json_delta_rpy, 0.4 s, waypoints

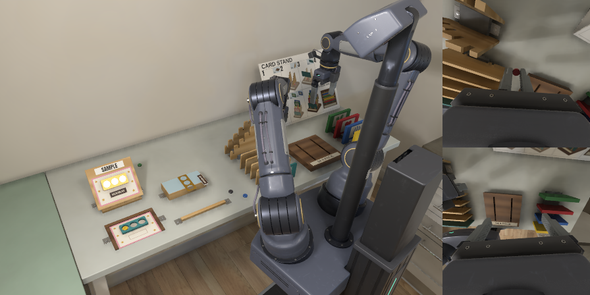R 364 -378 229, 0 0 -100, 0 -100 0, 110. L 433 -189 83, 0 -1 -100, 14 -99 1, 16. Base. Camera -367 803 932, 60 -54 -59, -65 -76 2

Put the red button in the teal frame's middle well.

{"right": {"position": {"x": 0.0, "y": 0.3, "z": 0.2}, "rotation": {"roll": -0.1, "pitch": -0.1, "yaw": 0.0}}, "left": {"position": {"x": -39.5, "y": 146.9, "z": 19.7}, "rotation": {"roll": 0.1, "pitch": 0.2, "yaw": -4.1}, "grip": 0.11}}
